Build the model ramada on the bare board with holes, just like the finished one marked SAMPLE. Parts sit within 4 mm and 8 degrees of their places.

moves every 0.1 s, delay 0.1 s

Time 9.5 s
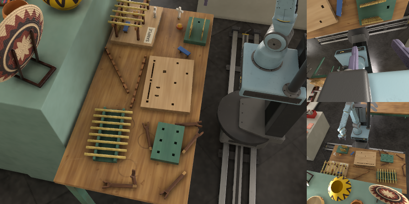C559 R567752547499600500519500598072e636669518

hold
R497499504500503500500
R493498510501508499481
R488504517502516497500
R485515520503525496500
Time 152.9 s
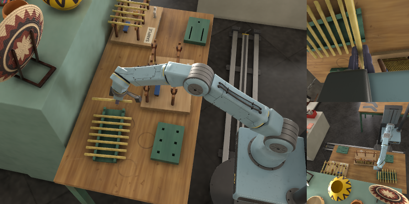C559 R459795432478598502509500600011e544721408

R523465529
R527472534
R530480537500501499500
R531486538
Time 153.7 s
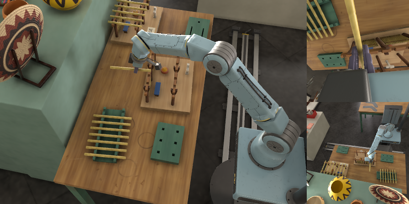C559 R483775462479598502511500599011e562706421

R532502540
R532503541
R533504542
R533503541
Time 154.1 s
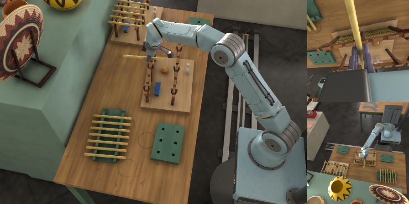C559 R497775479479598503511500599011e570705430

R532504540500501500500
R532504541
R533505542
R532506540
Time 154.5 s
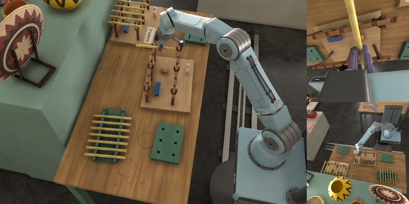C559 R511777497479598503512500599011e577708439

R527510534
R521513527
R514515517500501500500
R508514510
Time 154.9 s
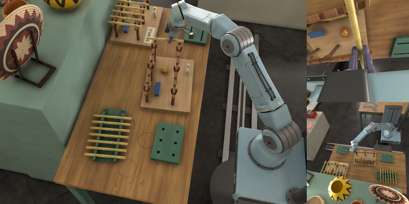C559 R523781512479598503512500599011e583714448

R503508503
R501502501
hold
hold
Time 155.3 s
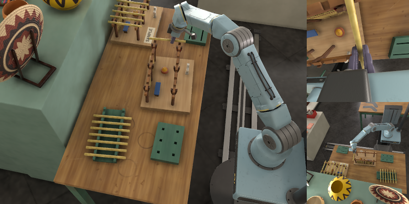C559 R525785515479598503513500599011e583716450

R500504500
R500508500
R500510500
R500509500500500501500
